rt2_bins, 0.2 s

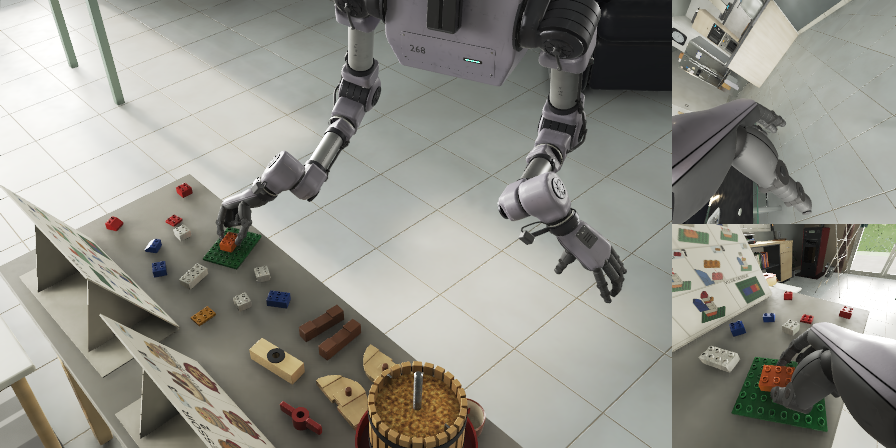R 359 -428 34, 57 4 -82, -3 -100 -7, 14, tips 14 27 124, 22 66 125, 5 45 63, -12 43 56, -28 40 51. L 203 379 111, -18 7 -98, -23 -97 -3, 96, tips 15 12 123, 26 -105 124, 5 -106 125, -16 -106 122, -40 -102 103. Base. Camera 1364 515 1212, -64 -41 -65, -50 87 -5

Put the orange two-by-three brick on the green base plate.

0 128 128 126 129 127 125 255 128 128 128 128 128 128 128 128 128 128 128 128 128 128 128 128 128 128 128 128 128 0 128 128 128 128 128 128 128 128 128 128 128 128 128 128 128 128 128 128
